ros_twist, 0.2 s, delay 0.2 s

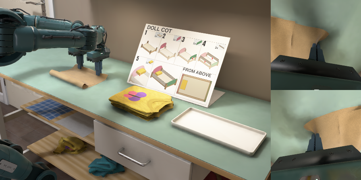R 587 -79 23, 0 0 -100, -100 0 0, 2. L 588 63 23, 1 1 -100, 100 0 1, 2. Base. Camera -375 -1116 568, 70 58 -41, 64 -77 1

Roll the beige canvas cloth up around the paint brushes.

right_twist: {linear: {x: -0.196, y: -0.001, z: 0.092}, angular: {x: -0.01, y: 0.26, z: 0.00}}
right_gripper: {position: 0.000}
left_twist: {linear: {x: -0.198, y: -0.002, z: 0.090}, angular: {x: -0.01, y: 0.24, z: 0.00}}
left_gripper: {position: 0.000}
cmd_vel: {linear: {x: 0.000, y: 0.000}, angular: {z: 0.00}}
